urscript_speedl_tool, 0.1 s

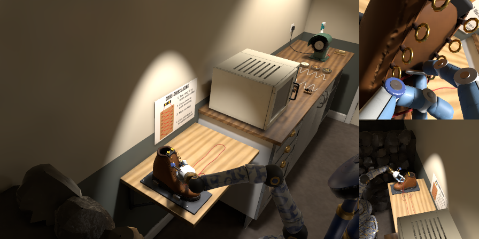R 55 1086 1216, -26 42 87, 88 -26 39, 20, tips 0 28 101, 12 7 147, -10 7 147. Base. Camera 2038, 3 54 84, 100 -5 0

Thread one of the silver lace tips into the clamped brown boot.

speedl(in_tool([0.000, 0.000, 0.000, 0.00, 0.00, 0.00]), a=5)
rq_move(223)
set_thumb([0.000, 0.000, 0.000])
set_index([0.000, 0.000, 0.000])
set_middle([-0.006, 0.000, -0.014])
set_base([0.000, 0.000, 0.00])
